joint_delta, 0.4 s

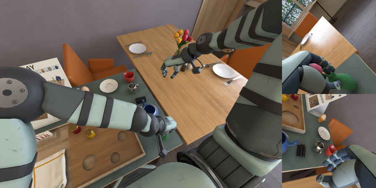R joints 165 18 -35 117 -35 -28 -59, 429 -331 203, -1 1 -100, 76 65 0, 20, tips 13 23 105, 18 56 106, 3 55 105, -10 56 102. L joints 124 -18 69 113 23 11 -40, 233 -216 83, -3 -2 -100, -11 99 -1, 23, tips 13 -22 104, 18 -56 105, 4 -59 105, -11 -58 102. Torso joints 679. Base. Head -26 53. Camera 120 -36 604, 54 -26 -80, -44 -90 0

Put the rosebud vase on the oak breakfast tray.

R500500500500500500500501t500499500i500499500r500500500 L500501500500499500500489t500496500i500508500m500507500r500508500 B500500500
